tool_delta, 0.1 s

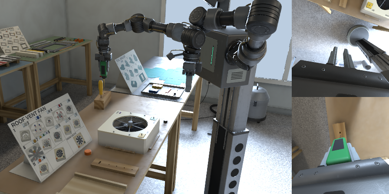R -279 624 2035, 0 100 0, 99 0 -11, 42. L 190 424 1159, 0 100 0, 27 0 96, 20. Base. Camera 878, 1 38 93, 100 -3 0

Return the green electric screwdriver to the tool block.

R504500514500500500490 L500499500
